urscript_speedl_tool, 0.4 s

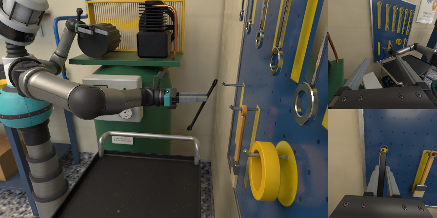R 139 281 746, 100 -2 -9, -9 3 -100, 17. L -318 93 1146, 77 12 -63, -62 -12 -78, 80. Camera 1434, 0 40 92, 100 1 0

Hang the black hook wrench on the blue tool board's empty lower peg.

speedl(in_tool([0.021, -0.014, 0.002, -0.09, -0.01, -0.06]), a=5) # right
rq_move(254) # right
speedl(in_tool([0.000, 0.000, 0.000, 0.00, 0.00, 0.00]), a=5) # left
rq_move(0) # left
